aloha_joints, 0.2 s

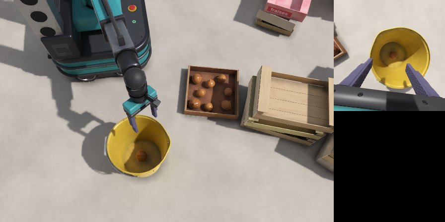R joints 78 99 140 -1 -88 157, 196 -690 390, 3 -20 -98, -82 -56 9, 93. Torso joints 26. Camera 221 -1122 1452, 6 40 -91, 99 -15 0
[1.358, 1.732, 0.140, -0.009, -1.530, 2.747, 0.73, 0.026]

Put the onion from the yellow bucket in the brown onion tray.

[1.403, 1.675, 0.163, -0.006, -1.491, 2.756, 0.73, 0.026]
